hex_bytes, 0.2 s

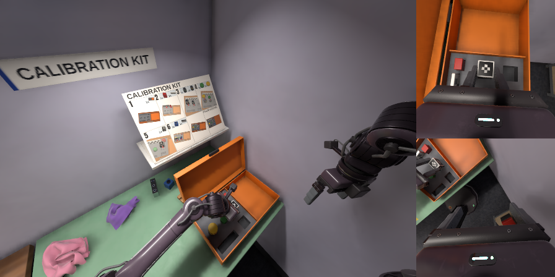R 368 417 221, 0 100 0, 99 0 15, 110. L 114 664 307, 45 81 37, 63 0 -77, 37. Base. Head -9 39. Camera 740, 0 63 78, 100 0 0

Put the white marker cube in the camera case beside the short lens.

8008008008008008000007E380382C801811801FFF800800800800800
